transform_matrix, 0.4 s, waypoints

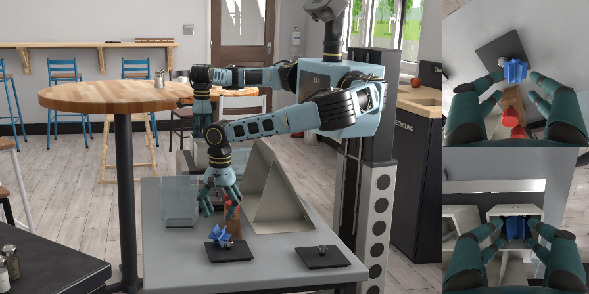R 427 -237 220, 2 0 -100, -18 -98 -1, 38, tips 19 -27 131, 19 27 131, -19 27 131, -19 -26 131. L 511 213 113, 0 0 -100, 82 -57 0, 44, tips 18 30 131, 19 -30 131, -19 -30 131, -19 30 131. Base. Camera 925 1404 633, -32 -91 -26, -94 33 1
right matrix: 0.984 -0.177 0.020 0.427 -0.178 -0.984 0.003 -0.237 0.019 -0.006 -1.000 0.220; gripper: 0.038; thumb: 0.019 -0.027 0.131; index: 0.019 0.027 0.131; middle: -0.019 0.027 0.131; ring: -0.019 -0.026 0.131
left matrix: 0.571 0.821 0.000 0.511 0.821 -0.571 0.005 0.213 0.004 -0.002 -1.000 0.113; gripper: 0.044; thumb: 0.018 0.030 0.131; index: 0.019 -0.030 0.131; middle: -0.019 -0.030 0.131; ring: -0.019 0.030 0.131
base: 0.000 0.000 0.000

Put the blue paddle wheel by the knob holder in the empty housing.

right matrix: 0.984 -0.177 0.020 0.428 -0.178 -0.984 0.002 -0.237 0.019 -0.006 -1.000 0.220; gripper: 0.045; thumb: 0.019 -0.030 0.131; index: 0.019 0.031 0.131; middle: -0.019 0.031 0.131; ring: -0.019 -0.032 0.131
left matrix: 0.584 0.811 -0.007 0.511 0.811 -0.584 -0.001 0.213 -0.005 -0.005 -1.000 0.103
